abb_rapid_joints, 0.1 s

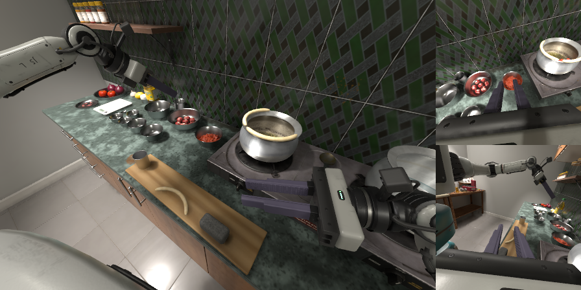R joints 27 29 -28 124 -84 66 -38, 346 45 261, -7 97 -25, 100 7 0, 31. L joints 115 77 -101 92 -77 56 -9, 595 414 328, 69 -28 -66, -37 -93 0, 27. Torso joints 399. Base. Head 23 40. Camera 148 34 548, 70 30 -64, 39 -92 0
T_ROB_R: MoveAbsJ [27.4,29.3,-28.1,123.7,-83.8,66.0,-37.9], vmax, fine, tool0;
T_ROB_R: g_MoveTo 31.0;
T_ROB_L: MoveAbsJ [115.1,77.5,-100.6,91.8,-77.5,55.8,-8.8], vmax, fine, tool0;
T_ROB_L: g_MoveTo 26.6;
Set_torso [399.2];
Set_base [0.0,0.0,0.0];
Set_head [23.1,40.1];

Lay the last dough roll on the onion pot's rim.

T_ROB_R: MoveAbsJ [31.4,22.3,-38.0,119.5,-96.6,63.6,-32.7], vmax, fine, tool0;
T_ROB_L: MoveAbsJ [115.2,77.4,-100.6,91.8,-77.5,56.1,-8.7], vmax, fine, tool0;
Set_base [-0.2,0.0,0.0];
